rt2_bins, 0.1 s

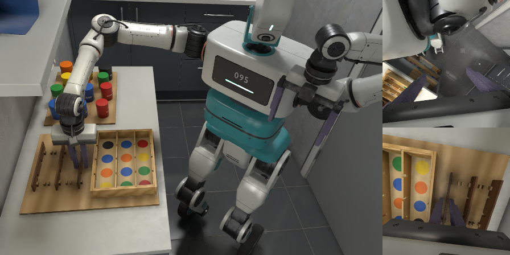R 528 -337 32, 0 0 -100, 70 -71 0, 20. L 217 214 333, 0 0 -100, 0 100 0, 128. Base. Camera 933 326 911, -62 -38 -68, -59 80 9

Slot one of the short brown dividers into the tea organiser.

0 128 128 128 128 128 128 255 128 128 128 128 128 128 0 128 128 128
